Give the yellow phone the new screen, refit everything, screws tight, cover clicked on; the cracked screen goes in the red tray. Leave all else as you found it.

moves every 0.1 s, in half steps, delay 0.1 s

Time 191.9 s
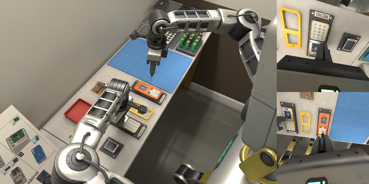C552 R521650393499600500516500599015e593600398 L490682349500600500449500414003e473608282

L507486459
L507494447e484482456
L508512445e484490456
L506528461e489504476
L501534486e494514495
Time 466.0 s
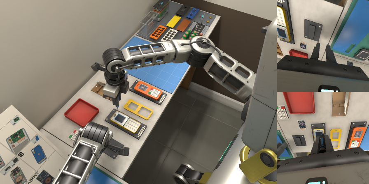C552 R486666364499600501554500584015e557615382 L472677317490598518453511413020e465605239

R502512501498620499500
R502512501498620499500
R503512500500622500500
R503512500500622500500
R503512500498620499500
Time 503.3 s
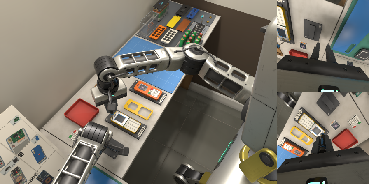C552 R482665354500600500421500439015e551618375 L472677317490598518453511413020e465605239

R502500504500380500500
R502500501500380500500
R502500501500390500500
R502500501500430500500
hold
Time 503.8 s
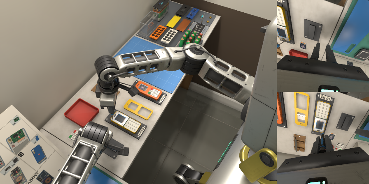C552 R482665355500600500504500400015e551618376 L472677317490598518453511413020e465605239

R500500500500496500500
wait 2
R499502502
R497506500
R497512500
R500514500500506500500
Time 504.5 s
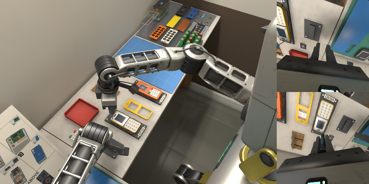C552 R482665355500600500505500400015e551619376 L472677317490598518453511413020e465605239

R500514500500548500500
R498514499500592500500
R498514499501614498500
R498514499500620500500
R497514500500622500500
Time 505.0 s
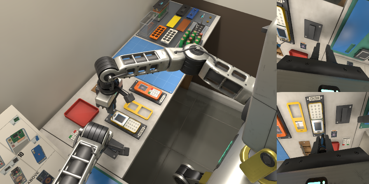C552 R482665354500600500443500417015e551618375 L472677317490598518453511413020e465605239

R497514500500620500500
R496514502500620500500
R496514502500620500500
R498514503500622500500
R498514503500622500500
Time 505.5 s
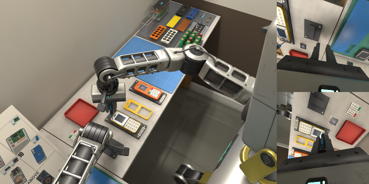C552 R481665354500600499401500513015e550618375 L472677317490598518453511413020e465605239

R498514503500620500500
R498514503501620498500
R498514503501620498500
R499514504501620498500
R501514506500620500500
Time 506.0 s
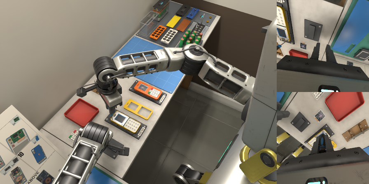C552 R481666354500600500466500594015e550618375 L472677317490598518453511413020e465605239

R501514506500622500500
R502514504501622498500
R502514504501622498500
R502514504501620498500
R502514504500620497500
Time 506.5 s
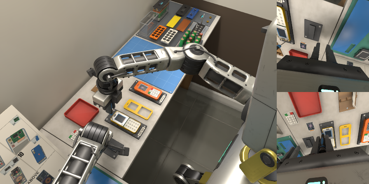C552 R481666355499600500575501566015e551617375 L472677317490598518453511413020e465605239

R503514502500620497500
R503514502501622498500e499512502
R504514501501622498500e500512503
R504514501500620497500
R504514501500620497500
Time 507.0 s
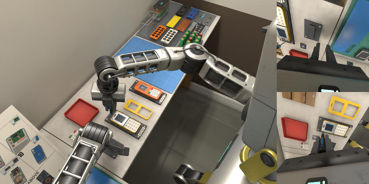C552 R481666355499600500596501473015e551617375 L472677317490598518453511413020e465605239

R504514501500612497500
R503514500500572497500
R503514500500528497500
hold
hold
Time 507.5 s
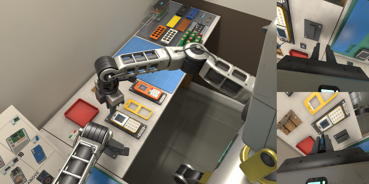C552 R482666355500600500561500421015e551617376 L472677317490598518453511413020e465605239

R502504501
R502494501500494497500
R502492501500452500500
R500494500500408500500
R499498502500386500500
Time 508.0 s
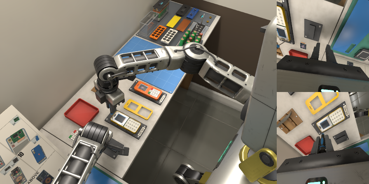C552 R482664355500600500578500437015e551617375 L472677317490598518453511413020e465605239

R497500500500382500500
R497500500500380500500
R497500500500380500500
R497502498500380500500
R497502498500382500500
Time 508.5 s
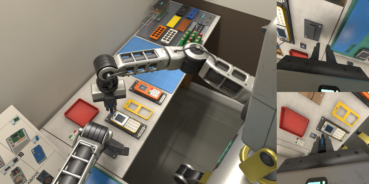C552 R481664356500600500592500540015e550617375 L472677317490598518453511413020e465605239

R498500499500382500500
R498500499499380502500
R500500497499380502500
R500500497500380500500
R501500498500380500500
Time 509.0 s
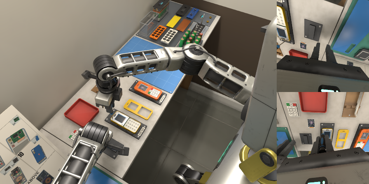C552 R481665355500600500507500600015e550618375 L472677317490598518453511413020e465605239

R501500498500380500500
R501500498500382500500
R501500498500382500500
R501500498500380500500
R503500500500380500500
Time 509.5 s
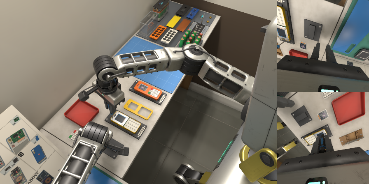C552 R481665354500600500414500551015e550618375 L472677317490598518453511413020e465605239

R504500498500380500500
R503500500500382500500
R503502500500382500500
R502502501500380500500
R502500501500380500500
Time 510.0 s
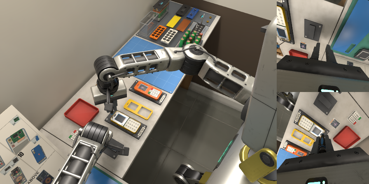C552 R482665354500600500415500447015e551618375 L472677317490598518453511413020e465605239

R502500501500380500500
R503500502500380500500
R502500504500390500500
R500500503500430500500
hold
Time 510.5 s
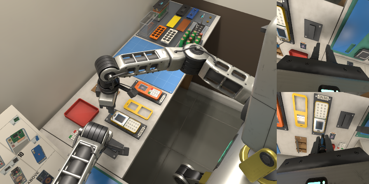C552 R482665355500600500502500400015e551619376 L472677317490598518453511413020e465605239

R500500500501496498500
hold
R500500500500500500500
hold
R498502499
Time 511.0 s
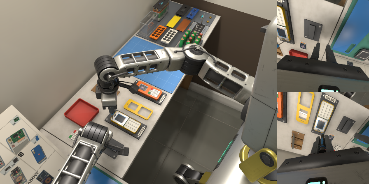C552 R482665355501600500507500400015e551618376 L472677317490598518453511413020e465605239

R498506499
R500510500
R500512500500508500500
R500512500500548500500
R500512497500592500500
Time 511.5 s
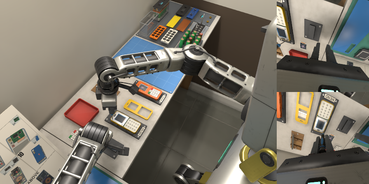C552 R482666355500600500501500400015e551619376 L472677317490598518453511413020e465605239

R500512497500616500500
R498512499500620500500
R497512498498620499500
R496512499498622499500
R497512500500622500500
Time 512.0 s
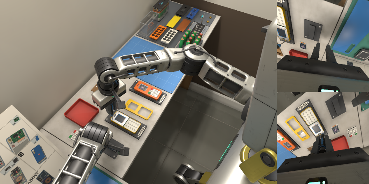C552 R482666354500600500414500448015e550619375 L472677317490598518453511413020e465605239

R496512502500622500500
R498512503500622500500
R498512503500622500500
R499512504500622500500
R499512504498622499500
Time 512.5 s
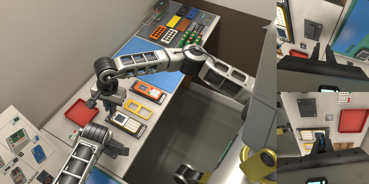C552 R481666354499600500415499553015e550618375 L472677317490598518453511413020e465605239

R500512503500622497500
R500512503501622498500
R503512502501620498500
R503512502498620499500
R503512502500622497500
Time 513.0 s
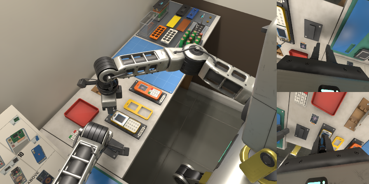C552 R481666355499600500508500600015e551618375 L472677317490598518453511413020e465605239

R503512500500622497500
R503512500500622497500
R503512500498622499500e497512500
R503512500498622499500
R501512498498620499500
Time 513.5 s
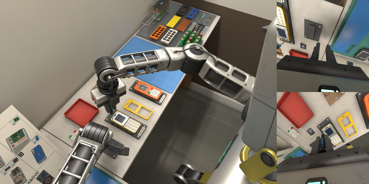C552 R481666355499600501593500538015e551618375 L472677317490598518453511413020e465605239

R501512498498620499500
R501512498498622499500
R501512498498622499500
R500512497498614499500
R498512499500572500500
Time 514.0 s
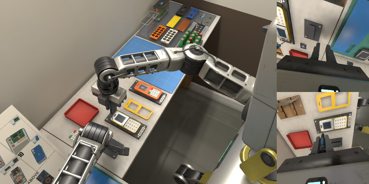C552 R482666355500600500570500428015e550618375 L472677317490598518453511413020e465605239

R498512499500528500500
hold
hold
R498498499
R500488500
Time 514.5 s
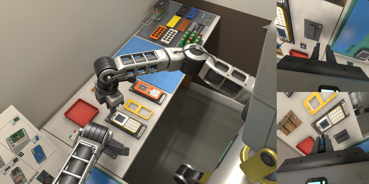C552 R482666355501600501560500420015e550618375 L472677317490598518453511413020e465605239

R500484500
R500490500500492500500
R501498498500450500500
R505502497500406500500
R508502496500384500500
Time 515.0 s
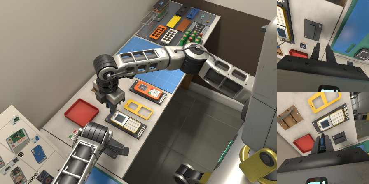C552 R482664355500600501584500446015e551617375 L472677317490598518453511413020e465605239

R508502496500380500500
R505500497500378500500
R505500497500378500500
R507500495500378500500
R508502496500378500500
